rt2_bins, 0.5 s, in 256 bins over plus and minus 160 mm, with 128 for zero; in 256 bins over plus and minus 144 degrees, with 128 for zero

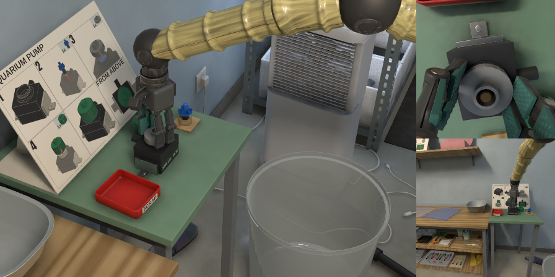R 979 -208 85, 1 0 -100, 75 -66 1, 54. Camera 646 1039 1109, 13 -77 -63, -98 -18 1

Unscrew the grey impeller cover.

0 128 128 128 128 128 178 156
